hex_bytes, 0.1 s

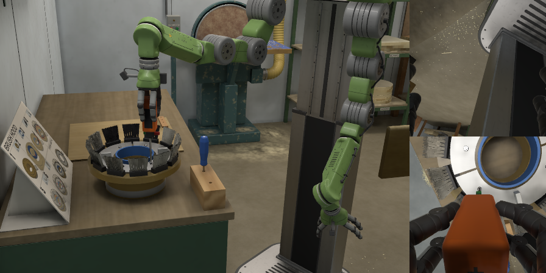R -165 454 1308, -1 100 -3, 7 3 100, 35, tips 18 -25 146, 18 26 146, -18 25 145, -18 -25 146. L 518 933 1397, 38 85 37, -89 23 38, 126, tips 18 74 147, 18 -74 147, -18 -74 147, -18 74 147. Base. Camera 1577, 1 37 93, 100 -2 0

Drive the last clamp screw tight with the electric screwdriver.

7FE804830800800800D77800800800800800800800800800800800800800800800800800800000800800800800800800800800800800800800800800800
